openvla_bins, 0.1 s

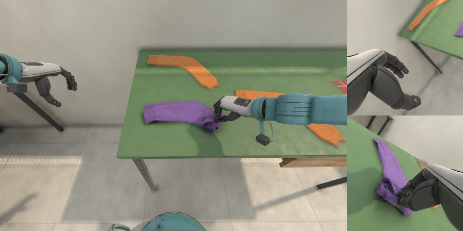R 162 9 543, -16 44 88, -70 -68 21, 0, tips 13 43 124, 23 52 126, 5 53 123. L -339 -65 481, 0 58 81, -25 79 -57, 56, tips 15 -11 124, 21 -82 125, 4 -82 125. Base. Head 0 54. Camera 1286, 0 -58 -81

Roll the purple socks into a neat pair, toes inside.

121 121 127 119 133 114 0 128 128 128 128 128 128 128 128 128 128 128 128 128 128 128 148 128 128 128 128 128 128 128 128 128 128 128 128 128 128
